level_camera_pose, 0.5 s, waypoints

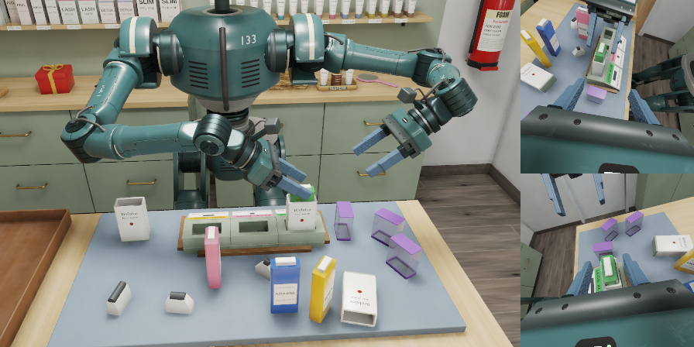R 82 478 735, 82 57 6, 7 0 -100, 55. L 217 445 778, -79 61 -9, -11 0 99, 80. Base. Camera 640, 0 52 85, 100 0 0
R520619434582557506507500400055 L554611444421561491489500599080 B500500500

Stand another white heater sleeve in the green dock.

R497615434581559506508500400055 L554611444422561491489500599080
